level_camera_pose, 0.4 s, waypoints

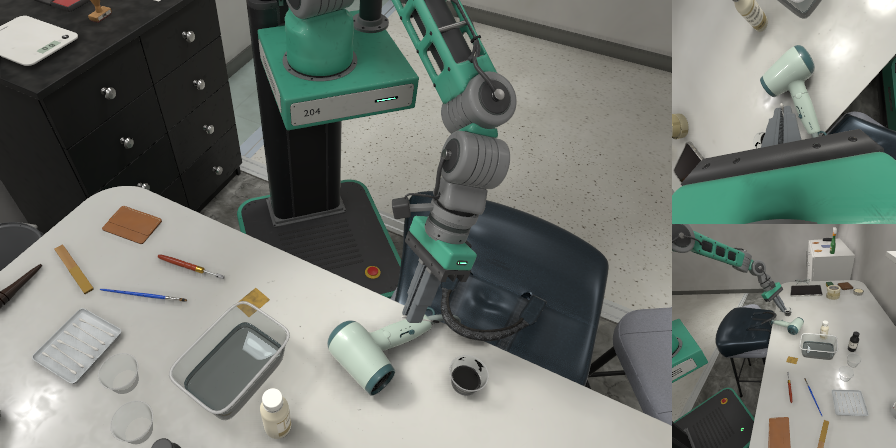R 128 727 453, -25 89 -38, -35 28 89, 4. Camera 838, 1 75 66, 100 -1 0
R532682363475589462465528589004

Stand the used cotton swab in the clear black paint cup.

R546680347463581454424503565000
